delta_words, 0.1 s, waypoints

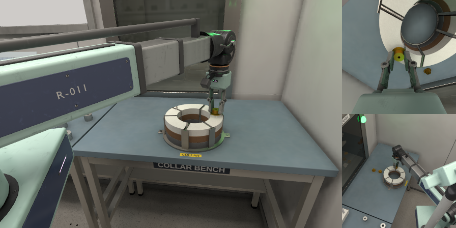R 153 310 655, 0 100 0, -83 0 56, 25. Base. Camera 1174, -2 45 89, 100 4 0

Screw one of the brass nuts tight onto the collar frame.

R down 1 near 1 ccw 31 open 9 B500500500
